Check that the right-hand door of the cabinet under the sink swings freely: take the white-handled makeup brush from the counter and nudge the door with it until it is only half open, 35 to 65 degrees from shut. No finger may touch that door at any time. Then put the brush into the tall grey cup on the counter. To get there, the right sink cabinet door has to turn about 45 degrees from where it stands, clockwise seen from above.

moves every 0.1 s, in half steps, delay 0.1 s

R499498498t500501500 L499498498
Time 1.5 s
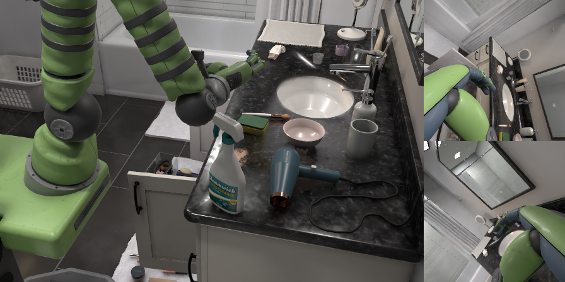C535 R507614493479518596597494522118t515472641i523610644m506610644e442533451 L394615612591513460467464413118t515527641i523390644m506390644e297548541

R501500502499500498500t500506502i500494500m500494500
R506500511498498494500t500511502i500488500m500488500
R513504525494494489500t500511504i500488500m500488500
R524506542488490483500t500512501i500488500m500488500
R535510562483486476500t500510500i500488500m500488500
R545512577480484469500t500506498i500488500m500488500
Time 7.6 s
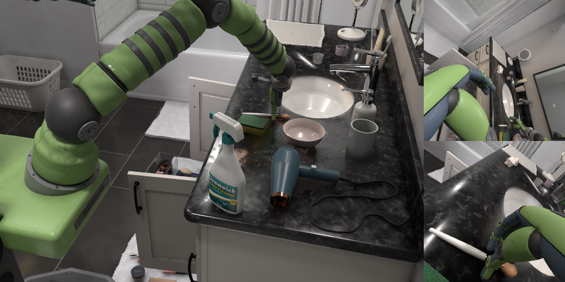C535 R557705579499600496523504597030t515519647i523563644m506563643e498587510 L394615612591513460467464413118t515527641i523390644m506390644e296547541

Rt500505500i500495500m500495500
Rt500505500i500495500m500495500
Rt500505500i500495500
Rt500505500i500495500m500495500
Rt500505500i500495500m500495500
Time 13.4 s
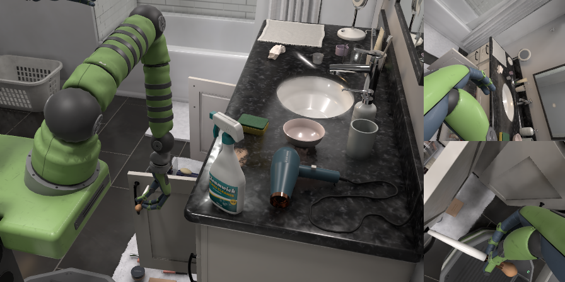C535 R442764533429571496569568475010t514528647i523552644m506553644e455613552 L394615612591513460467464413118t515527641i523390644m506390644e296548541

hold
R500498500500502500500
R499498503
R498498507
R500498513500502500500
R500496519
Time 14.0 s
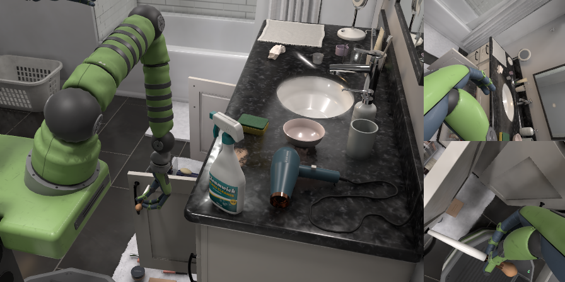C535 R442764534429571496569568474010t514528647i523552644m506553644e454613553 L394615612591513460467464413118t515527641i523390644m506390644e296548541

R500496523501504502500
R499496526501506502500
R498498529500508500500
R495498534500512500500
R493498539500514500500
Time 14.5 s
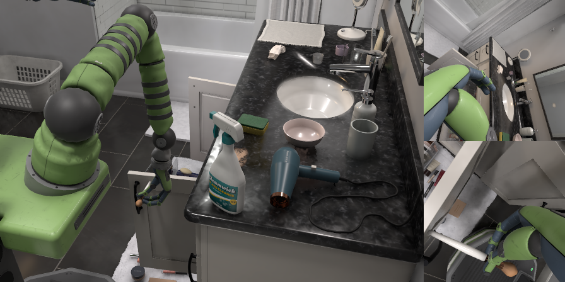C535 R442764539429570499568568472010t514528647i523552644m506553644e449613554 L394615612591513460467464413118t515527641i523390644m506390644e296548541

R490498544500518500500
R492498548500520500500
R491498557502524499500
R493498562502526499500
R495498570502528499500
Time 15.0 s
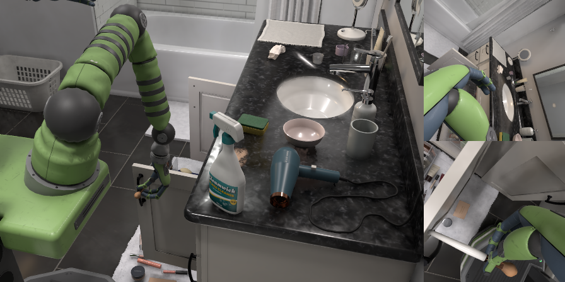C535 R440764549429570508563568463010t514528647i523552644m506553644e441614556 L394615612591513460467464413118t515527641i523390644m506390644e296548541

R498500571500530500500
R501500572500530500500
R502498571500530500500e466516506
R509498571500530500500e468514505
R510498569500530500500e476516504
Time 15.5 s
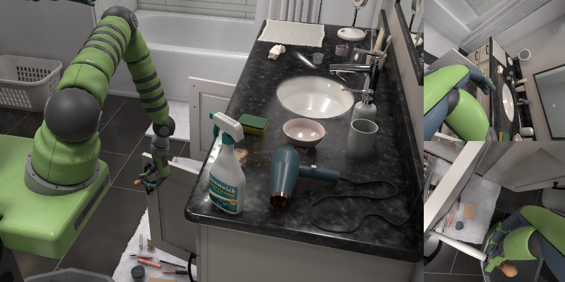C535 R440764565433570522555568451010t514528647i523552644m506553644e434616557 L394615612591513460467464413118t515527641i523390644m506390644e296548541

R513498565500530500500e484518504
R514498563502528499500e486516503
R513498555502524499500
R513498548502520499500
R512498540501518502500
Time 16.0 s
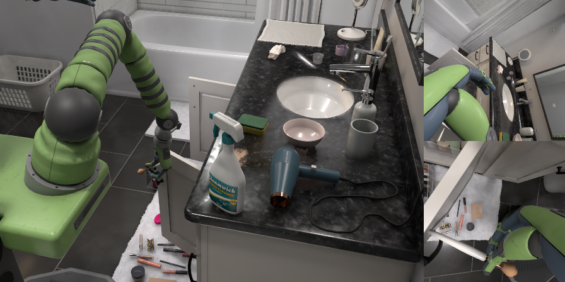C535 R443764580439570536544568441010t514528647i523552644m506553644e430619558 L394615612591513460467464413118t515527641i523390644m506390644e296547541

R512498532501514502500
R510498522500510500500
R507498512500506500500
R503498508
R501500502500502500500
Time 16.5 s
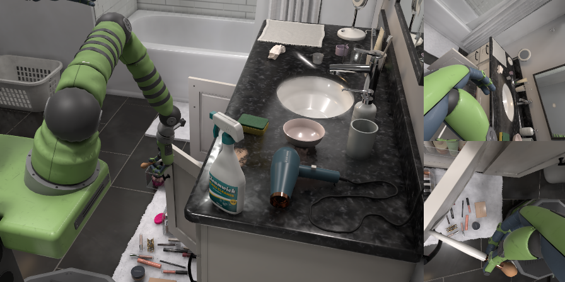C535 R446764587442570542537568437010t514528647i523552644m506553644e430620558 L394615612591513460467464413118t515527641i523390644m506390644e296547541

hold
hold
hold
R496486495499498498500
R493472492499496496500
R484446486495490493500
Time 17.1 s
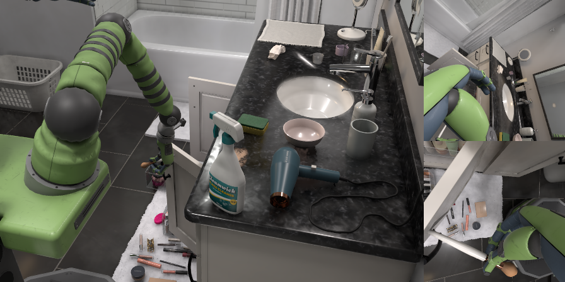C535 R446763587443570542537568437010t514528647i523552644m506553644e429620558 L394615612591513460467464413118t515527641i523390644m506390644e296547541

R482424481493486492500
R486400479488480490500e426426484
R500384477485476488500e418424479
R519374482484472486500
R538370486484472485500
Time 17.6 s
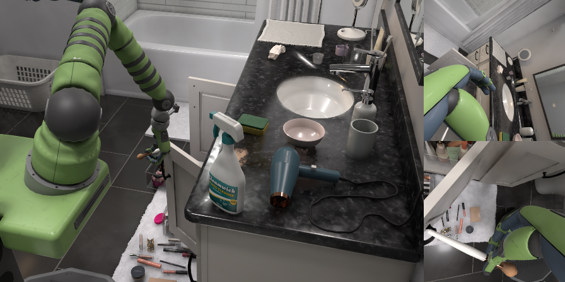C535 R443748583443576531548561437010t514528647i523552644m506553644e418607556 L394615612591513460467464413118t515527641i523390644m506390644e296547541

R550370490484472485500
R556370490483472483500
R559370492483472483500e459454474
R559370492484472485500e463460475
R559372492484472485500e470462477
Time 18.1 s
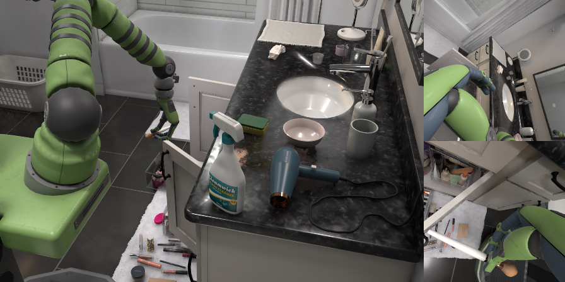C535 R453721580448585511567548443010t514528647i523552644m506553644e407593550 L394615612591513460467464413118t515527641i523390644m506390644e297547541

R559372492484470485500
R559374492483470483500
R562378490483470483500
R569386484481470483500
R578394480481470483500
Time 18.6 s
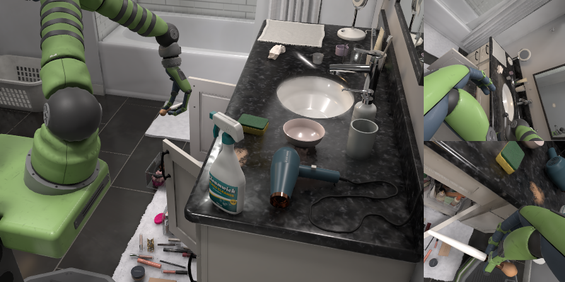C535 R466695577459591490582532454010t514528647i523552644m506553644e402585545 L394615612591513460467464413118t515527641i523390644m506390644e297547541

R590406474481468482500
R599416468481466482500e510496498
R605422466481466482500
R606426464480466480500
R606426464480466480500
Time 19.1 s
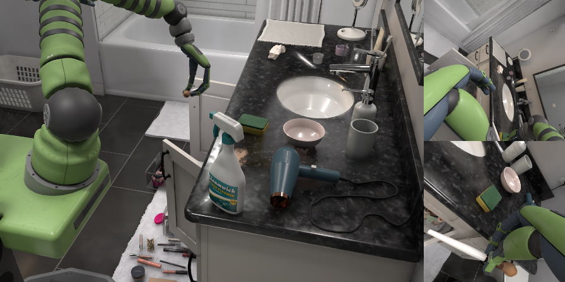C535 R486676571475592470594516471010t514528647i523552644m506553644e403581543 L394615612591513460467464413118t515527641i523390644m506390644e296548541

R607428461480466480500
R607428461480466480500
R607428461480466480500
R605428462480466480500
R605430462480466480500
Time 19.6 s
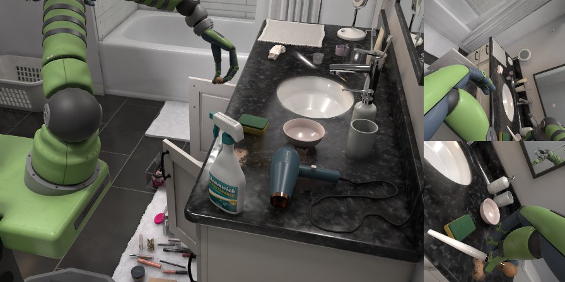C535 R510660562498588453600499494010t514528647i523552644m506553644e407579543 L394615612591513460467464413118t515527641i523390644m506390644e296548541

R606438459480464480500t503516499i499491496
R608448459480464480500
R610466458480464480500
R612480457479464478500
R611494455479462478500
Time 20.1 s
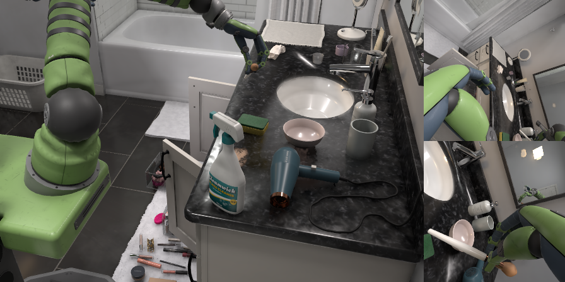C535 R534648554523579443597486520010t515528647i524552644m506553644e412578543 L394615612591513460467464413118t515527641i523390644m506390644e296548541

R611500455479462478500
R613502453479462478500
R615504452479462478500
R615506452479462478500
R615506452479462478500
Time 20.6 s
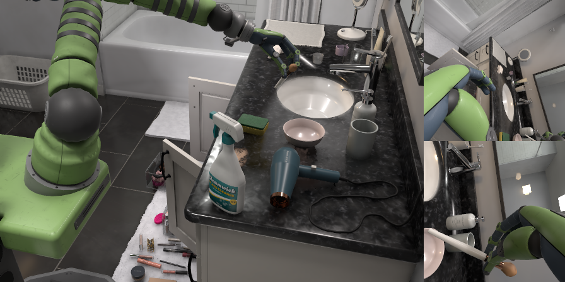C535 R559647544550564442585478548010t515528647i524552644m506553644e421586548 L394615612591513460467464413118t515527641i523390644m506390644e296548541

R615508452479462478500
R615506452477460478500
R615506452477460478500
R614506450479462478500
R616506450479462478500
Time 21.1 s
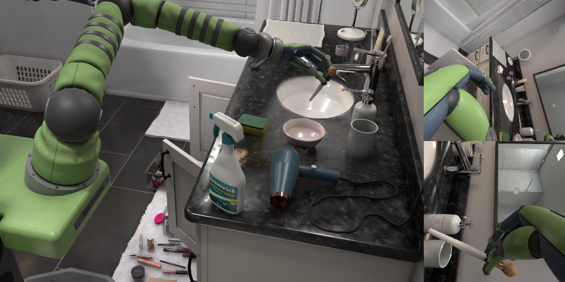C535 R585647535573546450564476573010t515528647i524552644m506553644e437605555 L394615612591513460467464413118t515527641i523390644m506390644e296548541

R614506450479462478500
R606506453480464480500
R594506460483468483500
R571502468486476486500
R547500477492484490500
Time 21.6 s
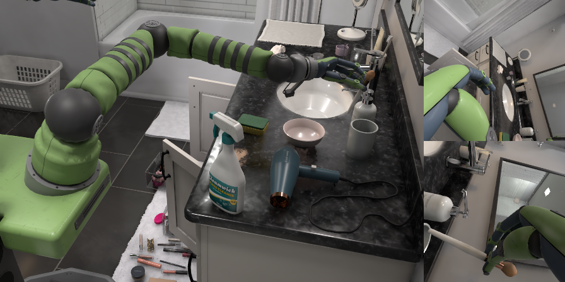C535 R609648526590528466540481590010t515528647i524552644m506553644e461626552 L394615612591513460467464413118t515527641i523390644m506390644e296548541

R525498487496490495500
hold
hold
hold
hold
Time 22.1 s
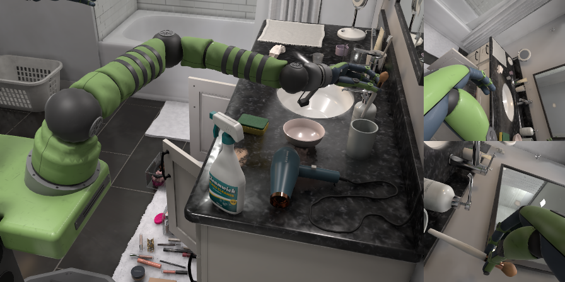C535 R616648524593523472532483593010t515528647i524552644m506553644e469630549 L394615612591513460467464413118t515527641i523390644m506390644e296548541

hold
hold
R497496499
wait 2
R497504499
R499516498501500502500
R502536499501500504500
R504554499502498506500e509532495
R504570501503498508500e511536494
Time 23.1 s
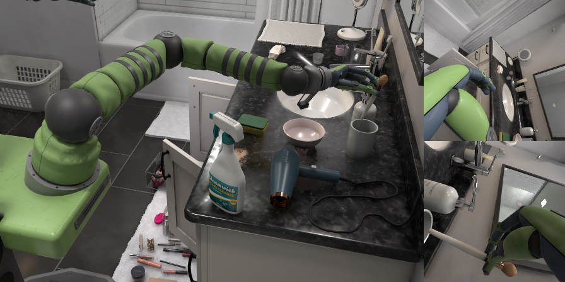C535 R616652524593524472533483593010t515528647i524552644m506553644e469631549 L394615612591513460467464413118t515527641i523390644m506390644e296548541

R504578501503498509500e514540491
R505578502505498509500 Le501502502
R504574501503498509500
R504568499503498508500
R503554501502498506500
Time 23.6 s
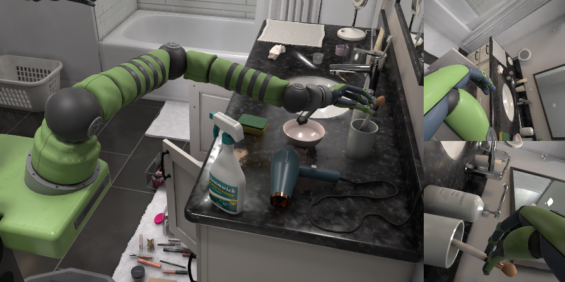C535 R618668525592531474532483593010t515528647i524552644m506553644e472639547 L394615612591513460467463413118t515527641i523390644m506390644e297547541

R500544500
R500534500
R500522500501500502500
R499514498
R497506499
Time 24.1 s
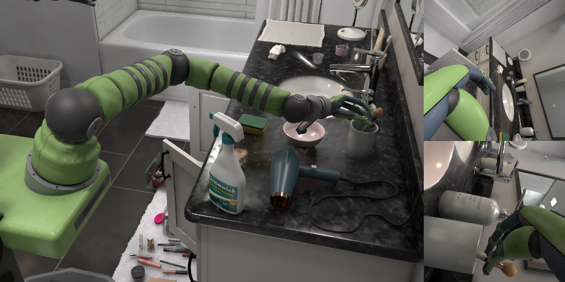C535 R618677525591533475532483593010t515528647i524552644m506553644e473643546 L394615612591513460467464413118t515527641i523390644m506390644e296547541

hold
hold
hold
Rt501512499i498492497m500496498
Rt500504500i499497499m500498499
Rt500499500i500501500m500501500
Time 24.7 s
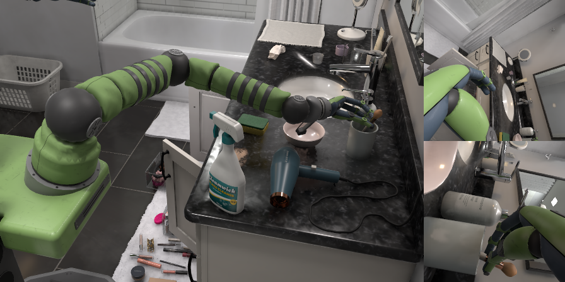C535 R618678525591533475532483593010t515528646i523553644m506553644e473644546 L394615612591513460467464413118t515527641i523390644m506390644e296547541

Ri500501500m500501500
Rt500499501i500502500m500502500
Rt500498501i500502500m500502500
Rt500494500i500507499m500506499
Rt500488500i500512500m500511500
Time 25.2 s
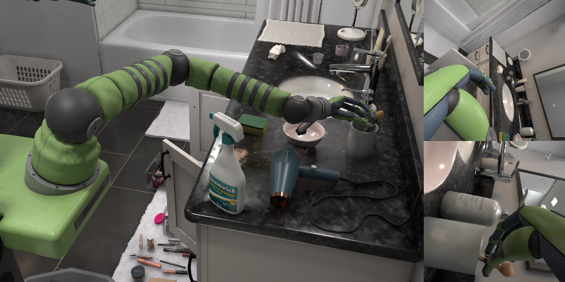C535 R618678525591533475532483593016t515525647i524556644m506556644e473644546 L394615612591513460467464413118t515527641i523390644m506390644e296547541

Rt500484499i500516500m500515500
Rt500484498i500515500m500515500
Rt500490499
hold
hold
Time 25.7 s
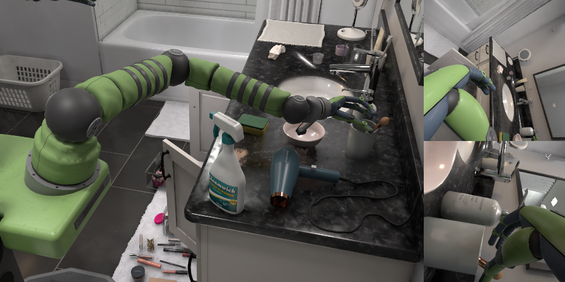C535 R618678525591533475532483593055t515506646i524576644m506576643e473644546 L394615612591513460467464413118t515527641i523390644m506390644e296547541

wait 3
R497496499
hold
R496494499
R489486500
R481476500
R464456500
R449438501e456456526
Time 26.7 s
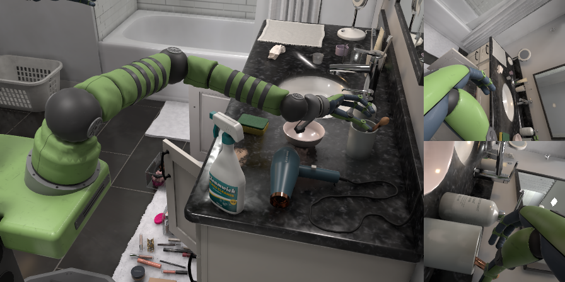C535 R616676525591533475532483593056t514505646i524576644m506576643e472642546 L394615612591513460467464413118t515527641i523390644m506390644e296547541

R436420504501500504500e447436530 Le501502504
R424412508503500509500e438414529 Le503500503
R416404514505500515500e434384524
R411404518506500521500e426368518
R411404519506500523500
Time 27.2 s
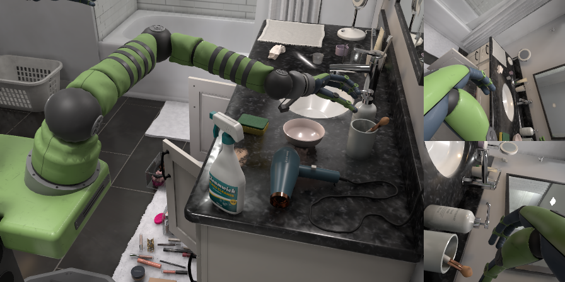C535 R602659528589539476533483593056t514505646i524576644m506576643e461628552 L394615612591513460467464413118t515527641i523390644m506390644e297547541

R415410518506502523500
R432430512505502519500
R450450510503500514500
R474470503503500508500
R487486500501500504500
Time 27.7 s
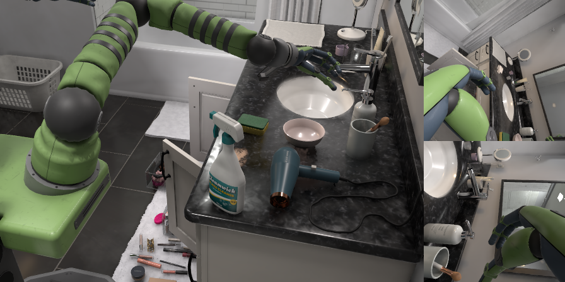C535 R587645531583551477535484592056t514505646i524576644m506576643e448602552 L394615612591513460467464413118t515527641i523390644m506390644e297547541

hold
hold
hold
hold
hold
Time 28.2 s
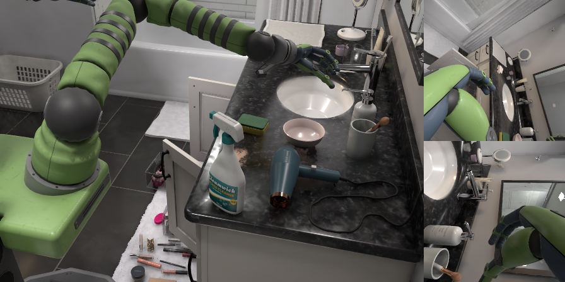C535 R586644531582552477536484592056t514505646i524576644m506576643e446599551 L394615612591513460467464413118t515527641i523390644m506390644e297547541

hold
hold
hold
hold
hold
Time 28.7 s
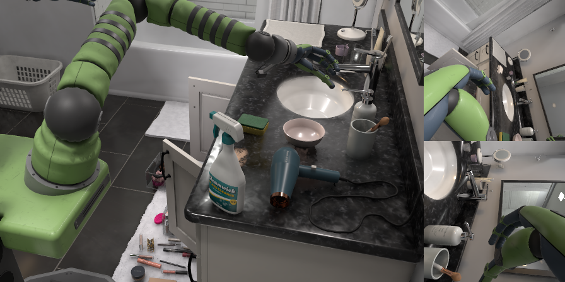C535 R586644531582552477536484592056t514505646i524576644m506576643e446599551 L394615612591513460467464413118t515527641i523390644m506390644e297547541

done
